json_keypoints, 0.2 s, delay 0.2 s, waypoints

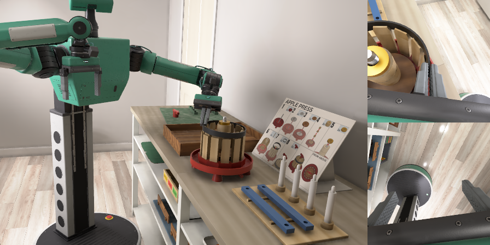R 463 -328 321, 0 0 -100, 0 -100 0, 110. L 659 92 190, 31 -64 -70, -89 -45 2, 4. Base. Camera 1413 -971 530, -61 75 -26, 77 64 5
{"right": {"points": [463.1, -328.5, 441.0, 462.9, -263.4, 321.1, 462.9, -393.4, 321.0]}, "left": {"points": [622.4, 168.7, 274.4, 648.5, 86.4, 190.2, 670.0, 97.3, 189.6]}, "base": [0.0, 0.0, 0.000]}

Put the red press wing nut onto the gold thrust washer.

{"right": {"points": [463.6, -328.4, 440.8, 463.6, -263.3, 320.9, 463.6, -393.3, 320.8]}, "left": {"points": [622.2, 168.1, 274.1, 646.2, 84.6, 190.0, 673.0, 98.2, 189.5]}, "base": [-0.7, -0.5, 0.000]}
